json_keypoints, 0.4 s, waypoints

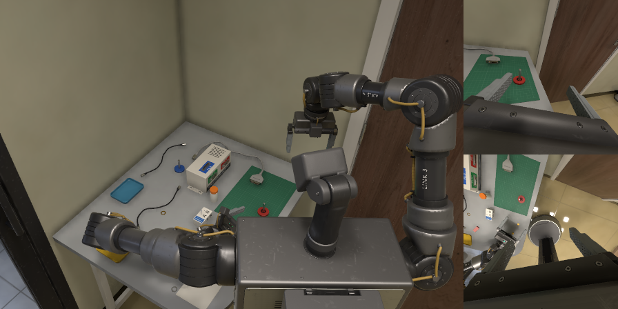R 454 -46 402, 0 0 -100, 0 -100 0, 110. L 416 108 107, 60 -76 -23, -78 -62 0, 110. Base. Camera -477 209 1200, 75 -2 -66, -1 -100 2
{"right": {"points": [454.4, -46.1, 521.8, 454.5, 18.9, 401.9, 454.2, -111.1, 401.8]}, "left": {"points": [343.8, 199.2, 134.6, 365.2, 67.3, 106.6, 467.2, 147.9, 106.9]}, "base": [0.0, 0.0, 0.000]}

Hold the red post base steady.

{"right": {"points": [475.7, -33.1, 478.6, 479.6, 18.1, 360.2, 464.6, -75.6, 357.2]}, "left": {"points": [356.4, 200.1, 130.9, 391.6, 79.1, 103.0, 466.1, 138.0, 103.1]}}
